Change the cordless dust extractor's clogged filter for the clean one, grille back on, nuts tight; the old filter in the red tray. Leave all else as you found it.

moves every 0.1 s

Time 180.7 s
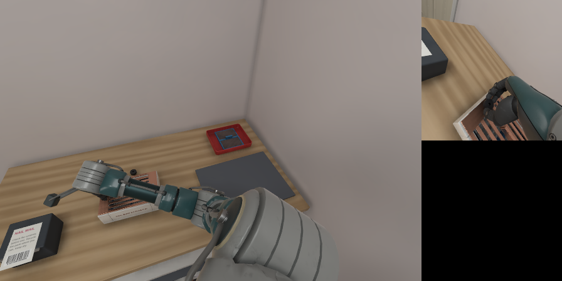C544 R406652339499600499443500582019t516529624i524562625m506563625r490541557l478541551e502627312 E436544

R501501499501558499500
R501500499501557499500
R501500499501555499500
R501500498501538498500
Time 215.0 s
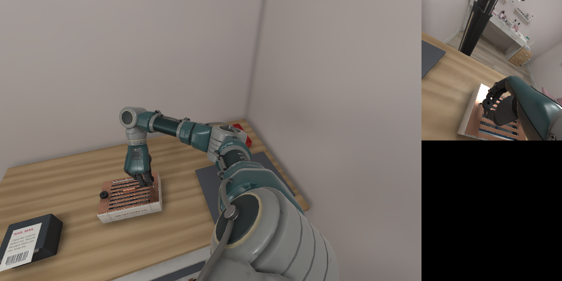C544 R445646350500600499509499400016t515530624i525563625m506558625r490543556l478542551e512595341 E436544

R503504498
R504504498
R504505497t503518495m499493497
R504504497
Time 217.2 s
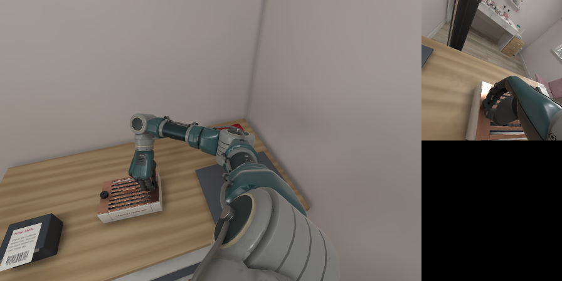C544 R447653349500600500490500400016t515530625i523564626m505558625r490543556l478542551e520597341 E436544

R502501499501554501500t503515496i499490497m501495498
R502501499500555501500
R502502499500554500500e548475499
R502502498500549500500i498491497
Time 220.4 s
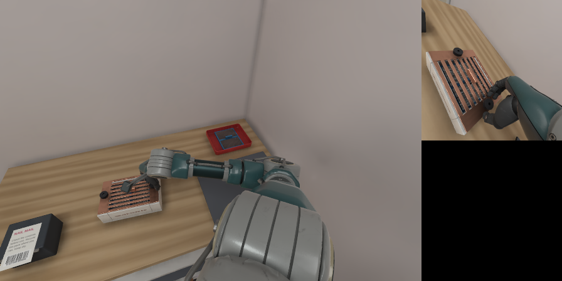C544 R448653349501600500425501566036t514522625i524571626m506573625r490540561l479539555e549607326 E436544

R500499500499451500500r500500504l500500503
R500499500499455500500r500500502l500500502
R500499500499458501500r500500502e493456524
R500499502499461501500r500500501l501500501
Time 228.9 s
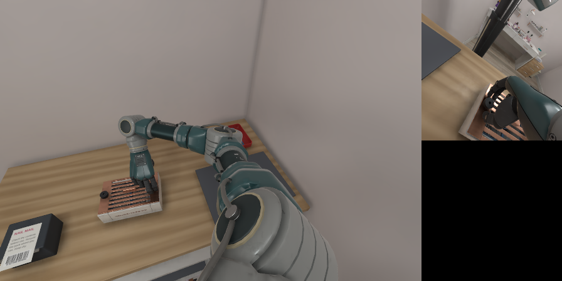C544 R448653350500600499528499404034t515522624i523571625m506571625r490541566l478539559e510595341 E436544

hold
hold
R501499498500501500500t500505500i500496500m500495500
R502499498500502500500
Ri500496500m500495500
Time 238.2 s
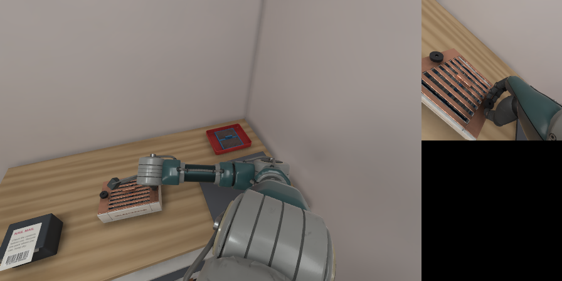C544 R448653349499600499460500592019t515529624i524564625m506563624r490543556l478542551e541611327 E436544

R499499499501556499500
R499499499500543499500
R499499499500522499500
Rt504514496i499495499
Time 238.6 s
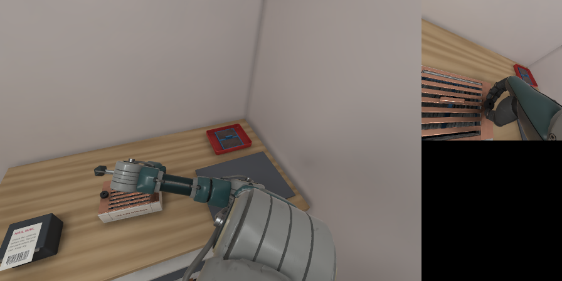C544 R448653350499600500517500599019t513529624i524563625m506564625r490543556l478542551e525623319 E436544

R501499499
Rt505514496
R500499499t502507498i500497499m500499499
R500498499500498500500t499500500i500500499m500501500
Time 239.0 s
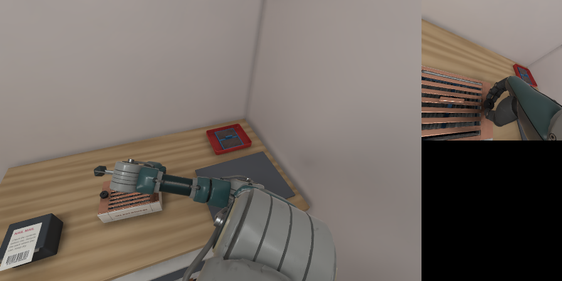C544 R448653350500600500517500599020t514529624i524564625m506564624r490543556l478542551e525623319 E436544

R500498499500495500500t499499500i500501500
R500498498500492499500t500499500i500502500m500502500
R501499498500480499500t500499500i500503500m500503500
R501499499499462499500t500497500i500504500m500504500e540474519
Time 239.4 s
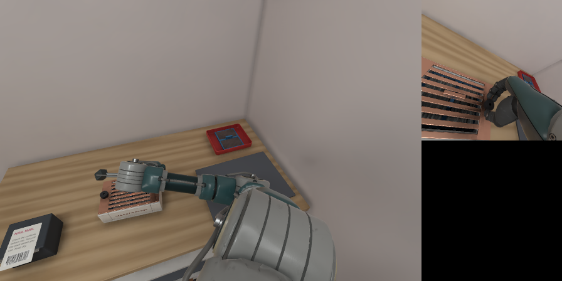C544 R448653349500600501503499600024t513527624i524566625m506566624r490543556l478542551e529621320 E436544

R503500500499449500500t501495500i500505500m500505500r500499502l500499501
R502500500499445500500m500504501r500498506l501498505
R501500499500444500500t502498500i500503500r500499504l500498504
R500499498500444500500r500499507l501499506e530434530
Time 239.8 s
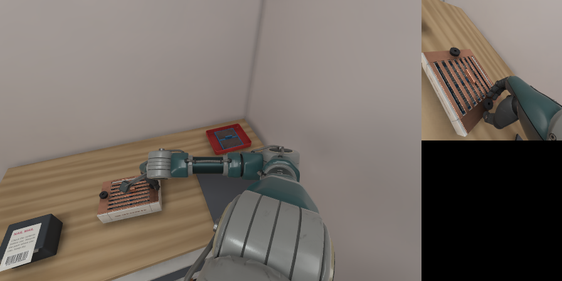C544 R448653349500600500428500570034t514523624i524571625m506571625r490541560l478540555e547603330 E436544

R500499498499449500500l500499504
R500499499499457500500r500499505l501499504e503440526
R501500500499462500500l500500502
R501499501499465500500
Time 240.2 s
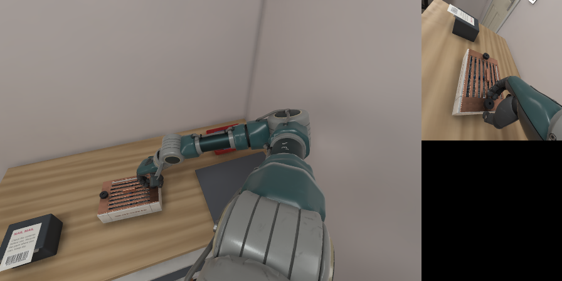C544 R448653349501600500401501517034t515523624i524571625m506571625r490540566l479539559e550580340 E436544

R501499501499467500500
R501499500499467501500
R501500498499466501500
R500499498499460500500
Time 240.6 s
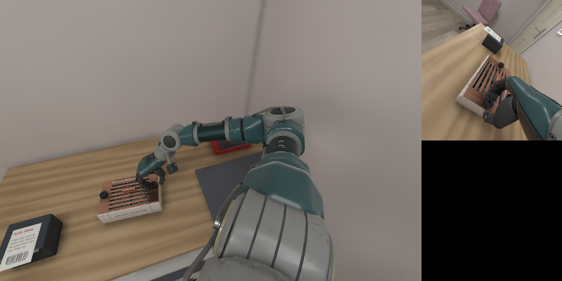C544 R448653350500600500404500471034t515523624i524571625m506571625r490540566l478539559e547580342 E436544

R499499498500453500500
R499499498499448500500
R500500498499445500500
R500499498500444500500
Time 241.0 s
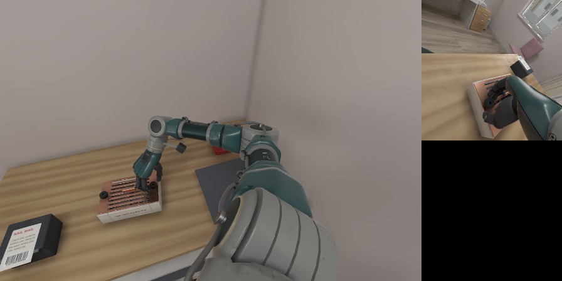C544 R448653350500600499440499420034t515523624i524571625m506571625r490540566l478539559e533593341 E436544

R500499498500444500500e446509503
R500499499500444499500
R500498500501446499500
R500499499501462499500e467496501
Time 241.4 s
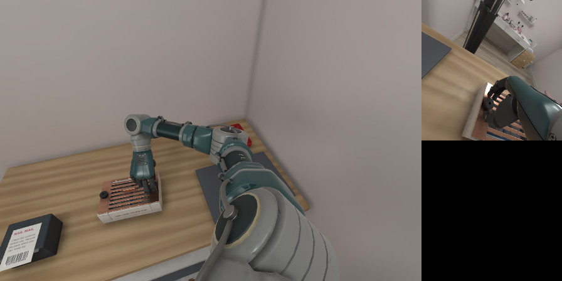C544 R448653349499600499521499402034t515523624i524571625m506571625r490540566l478539559e513595341 E436544

R501499499501483499500
R503500500501496499500
R502500500
hold
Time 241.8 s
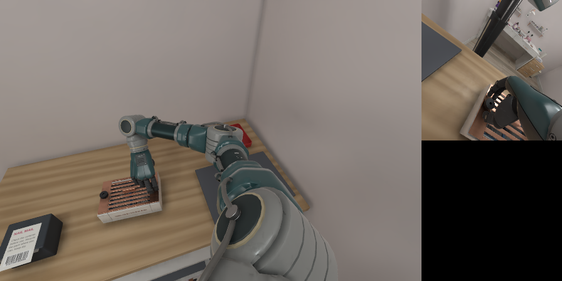C544 R448653350500600500528500404034t515523624i524571625m506571625r490540566l478539559e510594342 E436544

Rt500502500i500499500m500498500
R501499498500501500500t500505500i500496500m500495500
R502499498500502500500t500505500m500495500
R502499499500503500500t500505500i500496500m500495500
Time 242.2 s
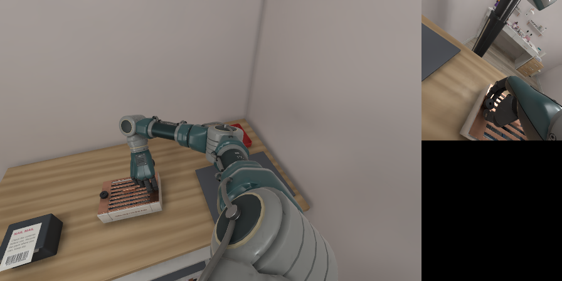C544 R448653350500600499527499404027t515526624i524568625m506568626r490540566l478539559e510594342 E436544

Rt500504500i500496500m500499500
R501499499501502500500t500504500i500496500
R501500499501502500500t500504500i500496500
R501500499500505500500t500502500i500501500
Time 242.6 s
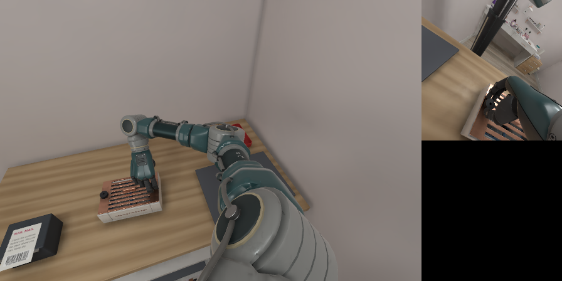C544 R448653350500600500523500403021t515530625i524565625m506568626r490540566l478539559e511594342 E436544

R501500499500509500500t501504499i500499500m500496499
R501500499500524500500t501509497i499496499m500493498r500500497l501500498
R500500498501541501500t502511496i499494498m500492497
R501500499501552501500t501509497l501500497
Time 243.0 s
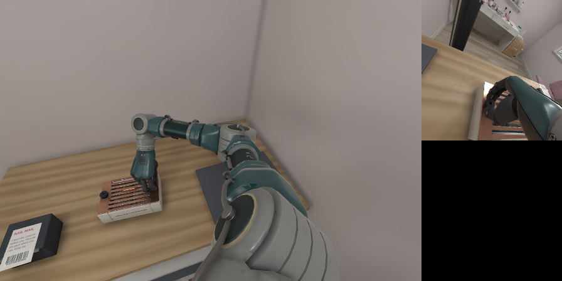C544 R448653350500600500483500401019t515531624i524564625m506567625r490540563l479539557e519594342 E436544

R501500499501555501500t501510497r500500497
R500500499500555501500t501511497i499495499l500500498e551479500
R500500500501555501500t501512497i499494499m500492498r500500497l500500498
R500500500501551501500r500500497l500500498
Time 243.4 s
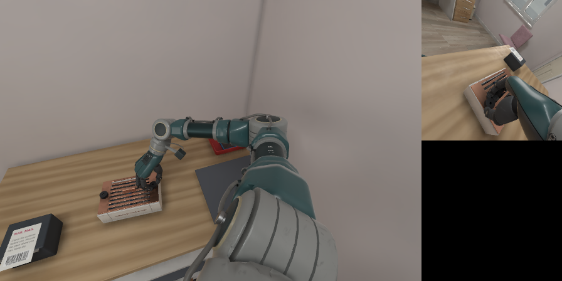C544 R448653350501600500419500441019t516532624i524565625m507566625r491540561l479539555e538586342 E436544

R500500500501546501500l500501498
R500501501501542500500m499492497r500501497l500501498
R500501501501537500500
R500500501501533501500
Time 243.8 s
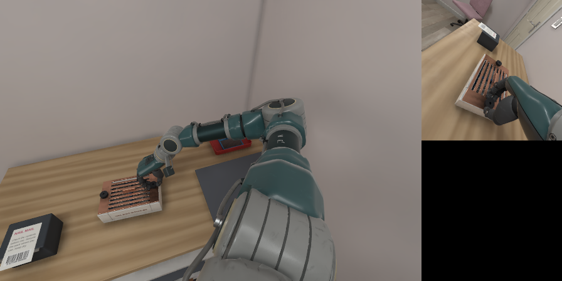C544 R448653350501600499401501487018t517532624i524564625m506566625r491541558l479540553e546575344 E436544

R500500501501531501500t498512496m500494498r499501499l500501499e507497498
R499501500501533500500e509518492
R499501500501538500500e510540484
R500500501502542500500t499513496r500501499l500501499
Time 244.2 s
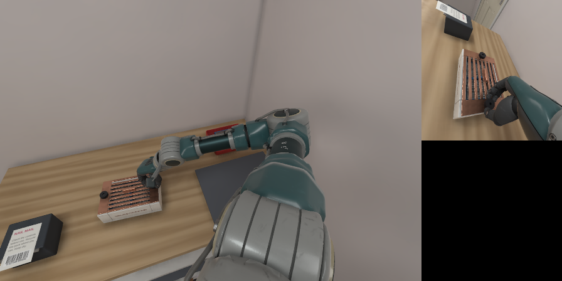C544 R448653349500600498408500539018t515531624i524563625m506565625r490541557l478541552e549580341 E436544

R501500502502548500500
R500500502502553500500
R500500502501556500500
R500499502501556500500
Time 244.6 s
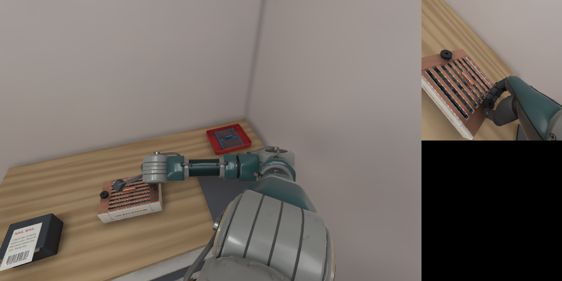C544 R448653349499600499457501590019t515530624i524563625m506565625r490542556l478542551e544604331 E436544

R501499501501556499500e450545479
R501499501501554499500
R501499500501537498500
hold
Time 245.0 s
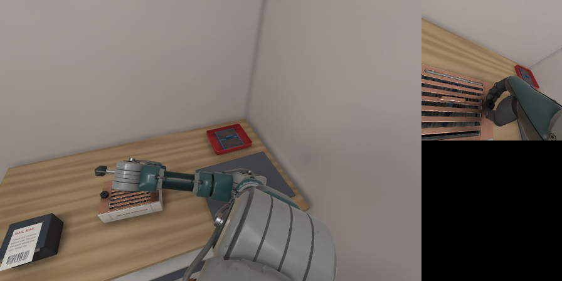C544 R448653350499600499516501599019t514530624i524562625m506565625r490542556l478542551e527620322 E436544

R502499499501503499500t502515496i499497499m500496499r500501500
hold
hold
R501498500500499499500t501511497m500496499
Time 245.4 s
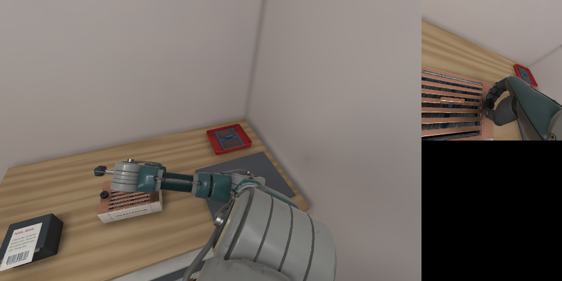C544 R448653349499600500517500599019t515531624i524563625m506565625r490543556l478542551e526620322 E436544

R501498500500497499500t500504499i500498499m500498499
R501498500500494499500t500499500i500500499m500500499
R502498499501489499500t500499500i500501500m500501500
R502498499500473500500t499499500i500502500m500502500e529480515
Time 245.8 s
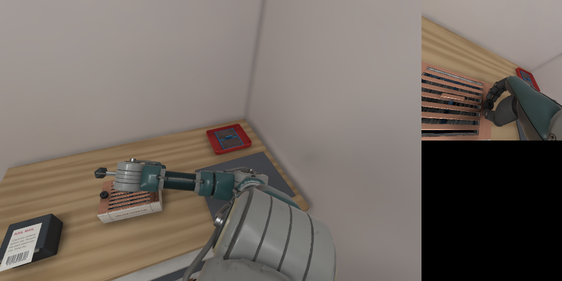C544 R448653349500600500506500600022t515528625i524564625m506566625r490543556l478542551e528619323 E436544

R502499500500456500500t499499499i500503500m500503500
R502499500500446499500t499495499i500505500m500506500r500499501l500500501
R501500500500443499500t499495499i500506500r500498503l501498503
R500499499500443500500i500504501m500503500r500497504l501497504e535433527
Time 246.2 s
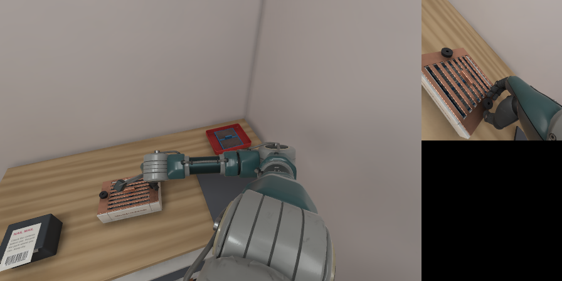C544 R448653350501600500445500584031t515524624i524569625m506571625r490542557l478542552e545602332 E436544

R500499499499444500500t500498501r500499506l500499503
R500499498500452500500l500499502
R500499499500461501500r500500503l500500502e499452517
R501499499499466501500r500500502
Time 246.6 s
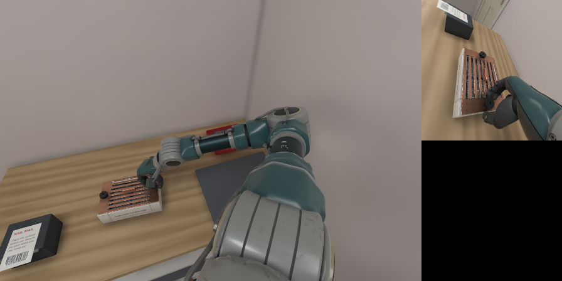C544 R448653349500600500403501526034t514522625i524571626m506571625r490540563l478540556e550579341 E436544

R501498501499467500500r500500502l500500502
R501499501500468500500r500500502
R500499499500469500500r500500502l500500502
R501500498500468500500
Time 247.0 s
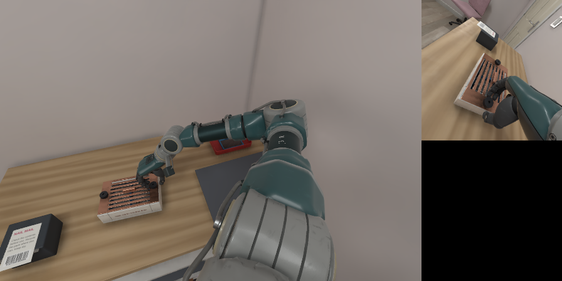C544 R448653350501600500401501488034t515522625i524571626m506571625r490540565l478540558e547575343 E436544

R500500498499462500500
R500499498499455500500l501500501
R499499498499449500500
R499499498499446500500
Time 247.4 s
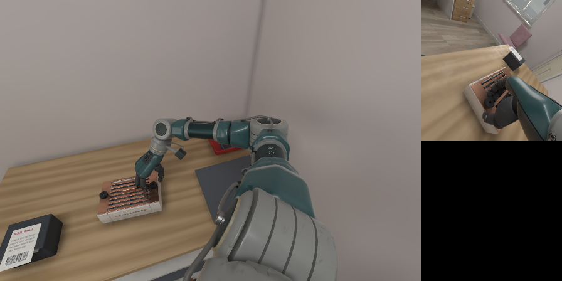C544 R448653350500600500431500428034t515522625i524571626m506571625r490540566l479540559e538588341 E436544

R500499498500445500500
R500499499500444500500e447512502
R500499499500444499500
R500499500501445499500
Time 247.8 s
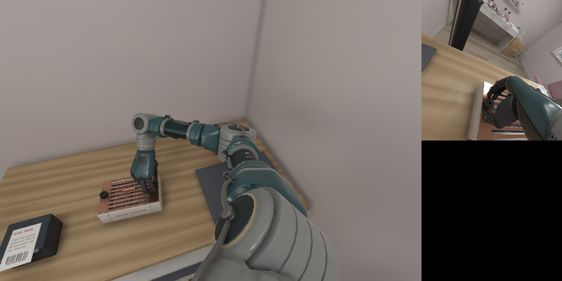C544 R448653350499600499492499400034t515522625i524571626m506571625r490540566l479540559e518594342 E436544

R500499499501460499500
R501499499501481499500
R502499500501495499500
hold
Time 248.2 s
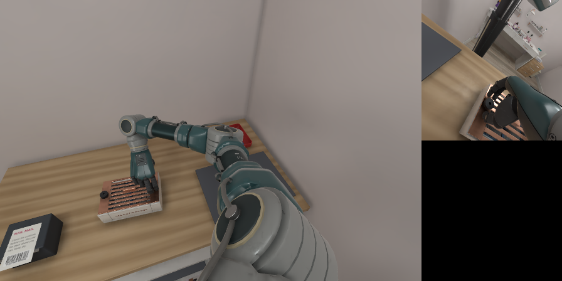C544 R448653350500600500528500404034t515522625i524571626m506571625r490540566l479540559e510595341 E436544

R501500499t500502500i499498500m500499500
R501500498500501500500t500506500i499494500m500495500
R501500498500502500500
Rt500506500i500494500m500495500
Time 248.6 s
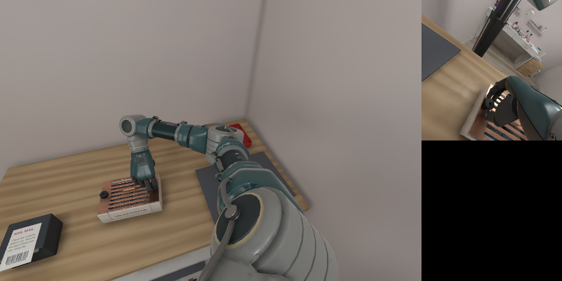C544 R448653350500600499527499404025t515527625i523566626m506567625r490540566l479540559e510595341 E436544

R501499498501502500500t500505500i500494500m500495500
R501499499501502500500t500505500i500499500m500495500
R501499499500502500500t500503499i500497499m500499499
R500500499500505500500t501511497i499494498m500497498r500500498l500500499
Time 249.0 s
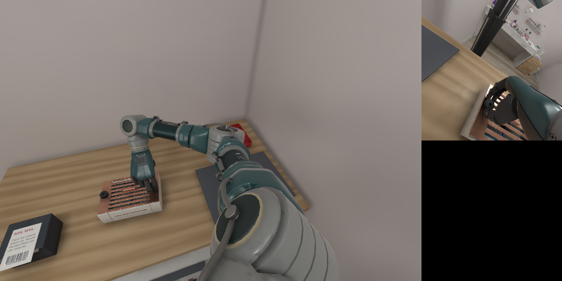C544 R448653350500600500524500403021t514529625i524564626m506566626r490540566l479540559e511595342 E436544

R500500499500509500500t502517494i499490497m500493497r500500497l500500497
R501499499500523500500t502520493i498489496m500491496
R501500499501542501500i498488496m500489496r500500497e535496502
R501500499501555501500t502515495i498491497m500491497r500500497l501501498
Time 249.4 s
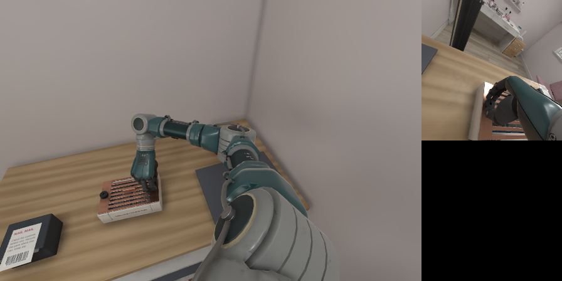C544 R448653350501600500492500400018t514531624i524563625m507565625r490540563l479540556e519594342 E436544

R501500499501558501500t502514496l501501498
R500500500501559501500t503516495i499490497m499490497r500500497l500501498
R500500500501559501500t504518494i498489497m499489496l500500498e550468501
R500500501501553501500t503519494i498489497r500500497l500500498
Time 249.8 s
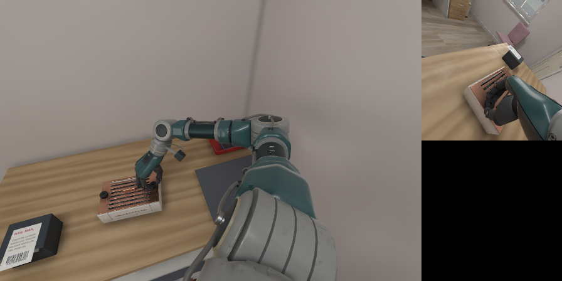C544 R448653350501600500416500445018t515531624i524563625m506565625r491540559l479541554e539586342 E436544

R500501501501543501500l500501498
R500501501501537500500r499501498l500501498
R500501502501535500500
R500501502501533500500
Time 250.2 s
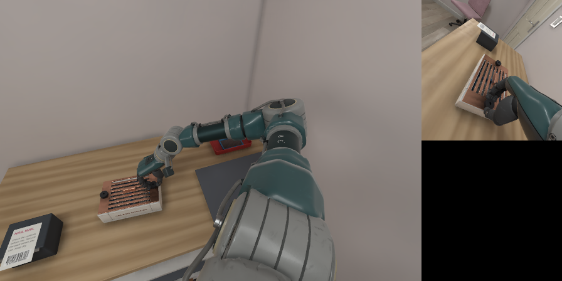C544 R448653349500600499400500494018t516531624i524563626m506564625r490541557l478542552e547575343 E436544

R500501501501531500500m499491497r500501499e508500497
R500501501502531500500e509517492
R500501501502537500500e511541483
R500501502502548500500
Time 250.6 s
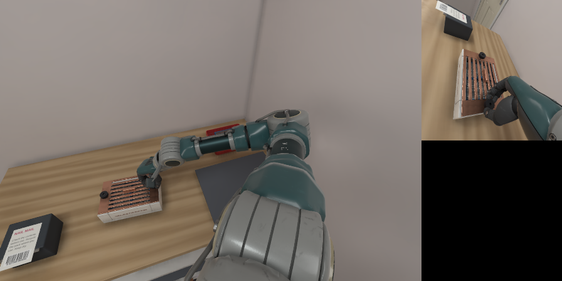C544 R448653349500600499408500540018t516530624i524562625m506564625r490542556l478542551e550581340 E436544

R501500502501557500500t501520493r500502499
R501500502502560500500
R501500502502558499500
R501500501501555499500e455550477
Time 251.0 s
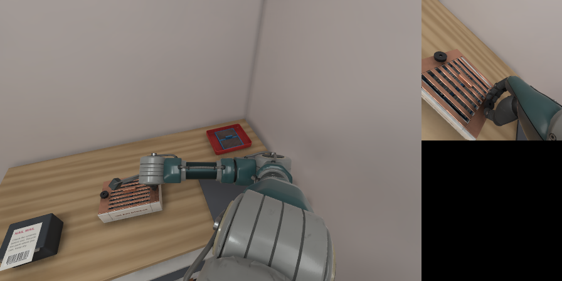C544 R448653349499600499456500590018t515530624i524562625m506564625r490543556l478542551e543608329 E436544

R501499501501549499500
R502499500501542499500e458526486
R502499499501531499500
R503499499501516498500t506521493i499493497
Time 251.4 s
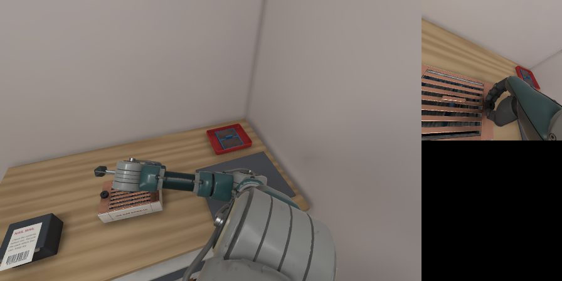C544 R448653350498600500516500599017t510530624i524560625m506565625r490543556l478542551e527619322 E436544

hold
Rt509521494m500490496
hold
Rt504511497i499496499m500495498
R502498499500499499500t499500500i500499500m499500500
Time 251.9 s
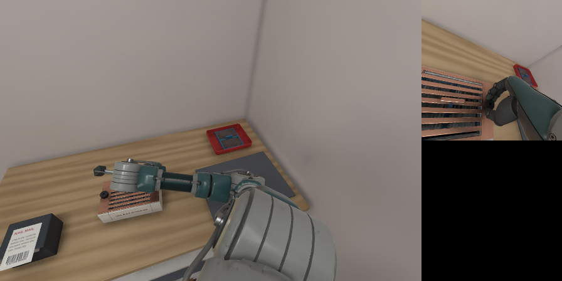C544 R448653349500600500517500599018t512530624i525561625m506565625r490543556l478542551e526620322 E436544

R502498499500496499500t499499500i500501500m499501500
R502498499500493500500t499498500i499501500m500501500
R502499499500482500500i499502500m500502500
R502499499500465499500t499498499i499502499m500503500
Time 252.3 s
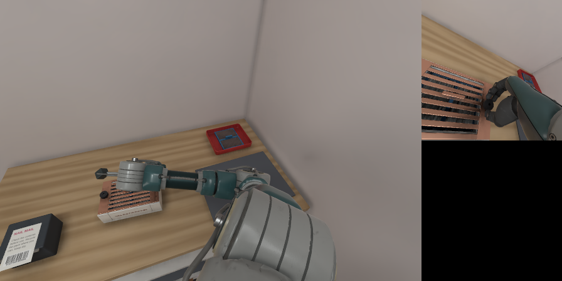C544 R448653349499600500499500600023t511527624i525563625m506567625r490543556l478542551e529618323 E436544

R502500500500452499500t501494500i500508500m500506500r500498504l500499502e547460523
R501500500500447500500t503495500i499509500m500504500r500499503l500498505
R501499500500447500500i499507500r500498507l500499504
R500499499500446500500t503499500i499502500r500500504
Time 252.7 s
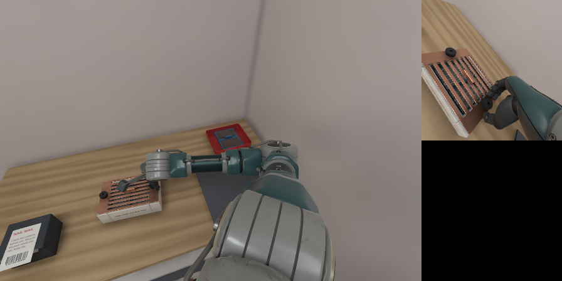C544 R448653349500600500433500575035t514522624i524572625m506571625r490541561l478540555e546601332 E436544

R500499499500457500500r500500504l500500502
R500498499500477501500r500500502
Rr500500502
Rl500500502
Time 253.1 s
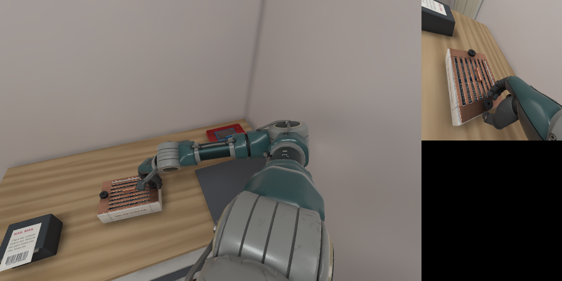C544 R448653349500600500415500552034t515522624i523572625m506571625r490541564l478540557e551587337 E436544

Rr500499502
hold
Rl501500501
R501500500l501499501
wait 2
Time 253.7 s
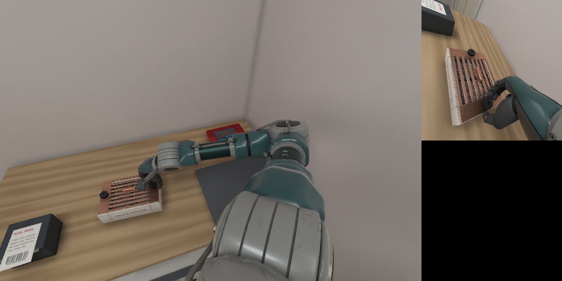C544 R448653350500600500415500552034t515522624i523572625m506571625r490540566l479539559e551587337 E436544

hold
R500499499500501500500t500505500i500496500m500495500
R500499499500502500500
Ri500496500m500495500
Rt500504500i500496500m500495500
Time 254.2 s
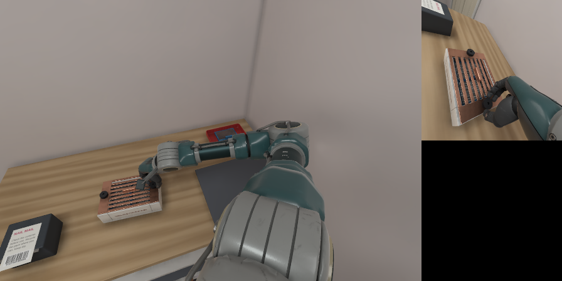C544 R448653350500600499415500553026t515526624i523568625m506567625r490540566l479539559e551587337 E436544

R500500499501501500500t500504500i500496500m500495500
Ri500496500m500495500
R500500498500502500500t500499500i500498500m500495500
R500499499500502500500i500501500m500495500
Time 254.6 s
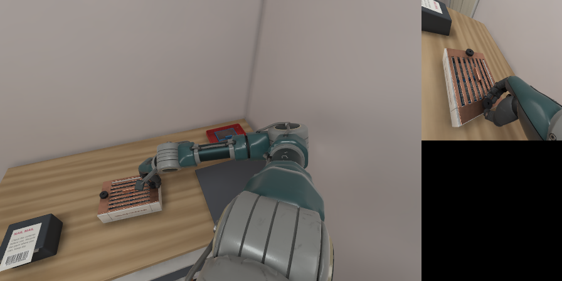C544 R448653350500600500416500555020t515528625i524565626m506561626r490540566l479539559e550588337 E436544

R500499499500505500500t500504499i500498499m500498499
R500500498500510500500t501512497i499495498m500496497r500500498l500500498
R500500497500517500500t501514497i499494499r500500497l501500497
R500499497500523500500t502514497i499494499m500495498
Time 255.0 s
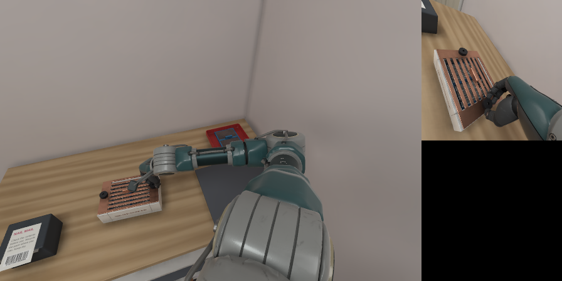C544 R448653350500600500427500569017t512530624i524564625m506560625r490540564l479539557e549593335 E436544

R500499498500527500500t504515496i499492498m500495498r500500497l501501497e487529489
R499500498500528500500t506516495i499491497m500493497r500500497
R499500498501528500500t508518495i498490497l500500498
R498499498501528500500t509519494i498490497r500500497l500500498
